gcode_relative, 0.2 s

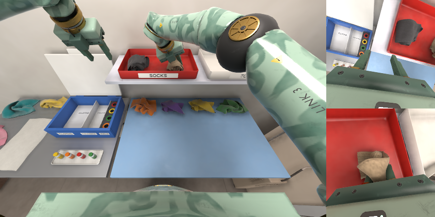R 638 -73 1199, 37 -46 -81, -10 -88 46, 22. L 524 237 1287, 43 -1 -90, 5 -100 3, 60. Base. Head 0 50. Camera 112 0 1474, 64 0 -77, 0 -100 0

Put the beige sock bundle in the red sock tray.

T1 G91 G1 X0.3 Y0.1 Z1.7 A0.0 B0.0 C0.0 S35.8
